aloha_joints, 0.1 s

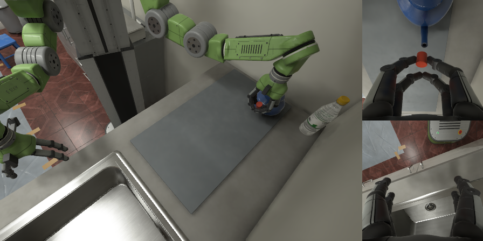R joints 18 -30 83 61 118 151 10, 431 -307 85, 0 0 -100, 0 100 0, 126, tips 18 -74 147, 18 74 147, -18 74 147, -18 -74 147. L joints 31 24 50 40 117 152 -77, 536 472 136, -1 -1 -100, 95 30 -1, 17, tips 19 14 147, 18 -19 147, -18 -7 143, -18 6 143. Torso joints 789. Base. Camera 790 4 652, -49 27 -83, 40 91 5
[0.545, 0.413, 0.879, 0.693, 2.038, 2.655, -1.351, 0.14, 0.019, 0.014, 0.147, 0.018, -0.019, 0.147, -0.018, -0.007, 0.143, -0.018, 0.006, 0.143, 0.308, -0.522, 1.447, 1.063, 2.052, 2.633, 0.172, 1.00, 0.018, -0.074, 0.147, 0.018, 0.074, 0.147, -0.018, 0.074, 0.147, -0.018, -0.074, 0.147, 0.789, 0.000, 0.000, 0.000]

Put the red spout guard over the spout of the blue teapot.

[0.558, 0.423, 0.853, 0.713, 2.056, 2.629, -1.334, 0.02, 0.019, 0.004, 0.143, 0.018, -0.003, 0.141, -0.018, -0.002, 0.141, -0.018, 0.002, 0.141, 0.308, -0.522, 1.447, 1.062, 2.051, 2.633, 0.172, 1.00, 0.018, -0.074, 0.147, 0.018, 0.074, 0.147, -0.018, 0.074, 0.147, -0.018, -0.074, 0.147, 0.789, 0.000, 0.000, 0.000]
